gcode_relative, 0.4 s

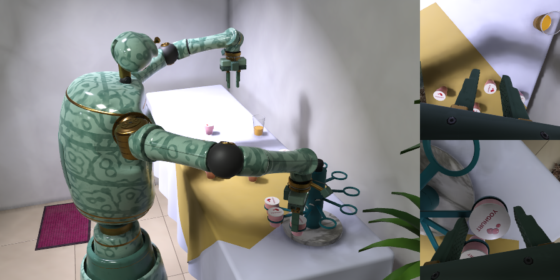R 541 -400 111, 0 0 -100, -60 -80 0, 66. L 595 382 306, 0 -1 -100, 100 -9 0, 30. Base. Camera -16 -1417 928, 24 87 -43, 96 -28 -2

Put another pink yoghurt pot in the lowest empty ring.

T1 G91 G1 X-0.1 Y-0.5 Z14.2
